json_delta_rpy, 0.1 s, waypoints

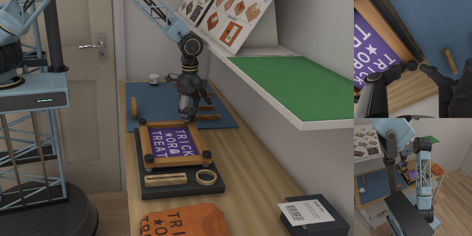R 330 669 90, 2 7 -100, -67 74 4, 34, tips 0 -30 176, 30 125 157, 0 27 178, -30 122 159. Base. Camera 1329 225 621, -83 32 -45, 34 94 4

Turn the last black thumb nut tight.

{"arm": {"position": {"x": -0.2, "y": -0.4, "z": -1.5}, "rotation": {"roll": -0.1, "pitch": -0.7, "yaw": 12.8}, "grip": 0.17, "thumb": {"thumb_x": 0.0, "thumb_y": 3.4, "thumb_z": 0.0}, "index": {"index_x": 0.0, "index_y": -0.5, "index_z": 0.5}, "middle": {"middle_x": 0.0, "middle_y": -4.3, "middle_z": 0.0}, "ring": {"ring_x": 0.0, "ring_y": 2.6, "ring_z": -2.2}}, "base": {"forward": 0.2, "left": 0.0, "turn_left": -0.1}}
